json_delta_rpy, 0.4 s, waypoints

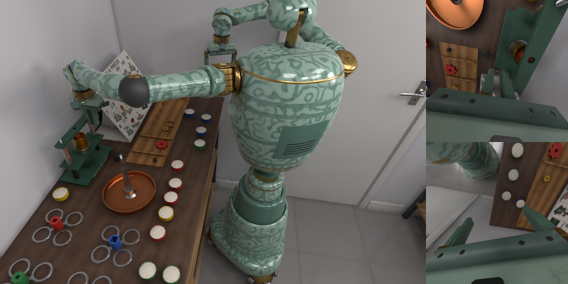R 313 161 314, 0 -1 -100, 0 100 -1, 110. L 173 711 215, 0 -1 -100, 46 89 -1, 14. Base. Camera -765 526 892, 71 -23 -67, -28 -96 4

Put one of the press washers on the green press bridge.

{"right": {"position": {"x": 0.2, "y": -0.2, "z": -0.1}, "rotation": {"roll": 0.4, "pitch": -0.1, "yaw": 0.1}}, "left": {"position": {"x": -57.7, "y": 76.5, "z": 27.1}, "rotation": {"roll": 0.9, "pitch": -0.1, "yaw": 0.6}, "grip": 0.00}, "base": {"forward": 0.1, "left": -0.1, "turn_left": 0.0}}
